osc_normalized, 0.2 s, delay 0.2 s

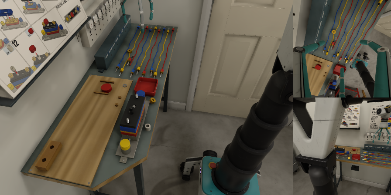R 561 -384 196, 0 0 -100, -99 11 0, 136, tips 0 -72 199, 65 37 200, -66 38 200. Base. Camera 317 540 663, 16 -68 -72, -98 -21 -3

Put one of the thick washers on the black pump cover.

[0.048, -0.002, -0.052, 0.000, 0.002, -0.028, -0.15, 0.000, 0.050, 0.000, -0.039, -0.023, 0.000, 0.039, -0.027, 0.000, 0.000, 0.000, 0.000]
